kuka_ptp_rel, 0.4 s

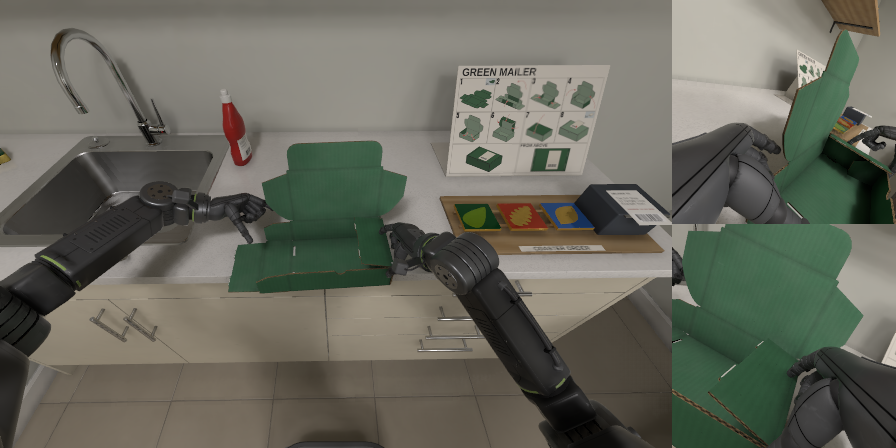R joints 12 28 -23 128 21 -74 40, 481 -106 976, 17 34 -93, 98 7 20, 58, tips 14 -8 103, 14 89 103, 6 37 62, -9 34 55, -18 33 50. L joints 53 49 -62 74 138 -57 -14, 541 158 998, -42 -78 -46, -88 48 -3, 60, tips 13 10 103, 13 -89 104, 6 -37 63, -9 -33 55, -18 -32 51. Torso joints 780. Base. Head 0 48. Camera 130 0 1449, 67 0 -74, 0 -100 0

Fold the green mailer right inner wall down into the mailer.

R: PTP_REL {A1 18.39, A2 12.67, A3 -12.03, A4 -8.79, A5 26.06, A6 0.39, A7 -14.31}
R: GRIP(41.5)
L: PTP_REL {A1 7.68, A2 6.24, A3 -4.64, A4 6.34, A5 -13.44, A6 -7.36, A7 -9.08}
L: GRIP(60.3)
L: SET_middle({middle_x -1.0, middle_y 0.0, middle_z -1.1})
